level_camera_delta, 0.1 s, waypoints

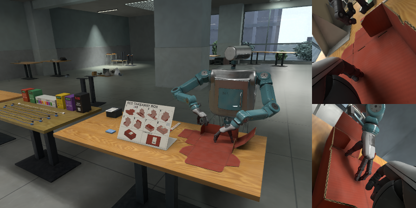R 341 621 1436, 8 99 -14, 47 -16 -87, 25, tips 16 19 106, 16 75 108, 6 43 74. L 464 687 1310, -2 100 -1, 99 2 -17, 96, tips 15 12 123, 21 -106 124, 4 -108 124. Base. Camera 1451, -1 29 96, 100 3 0

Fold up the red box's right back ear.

R468518468500499500501t500500500i500500500m499500500 L503512500501500496500t500500500i500500500m499500501 B500500500
